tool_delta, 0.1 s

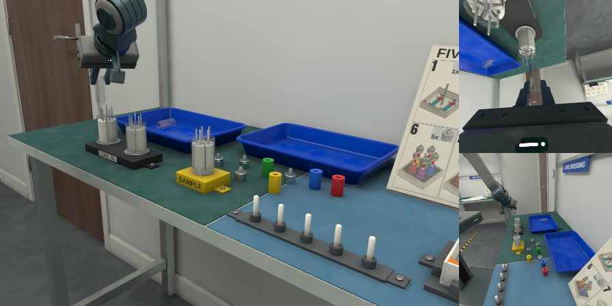R -285 127 895, -42 63 65, -86 -5 -50, 20. Base. Camera 304, 1 31 95, 100 -2 0

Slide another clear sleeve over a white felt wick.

R503501503499501499498 B500500500
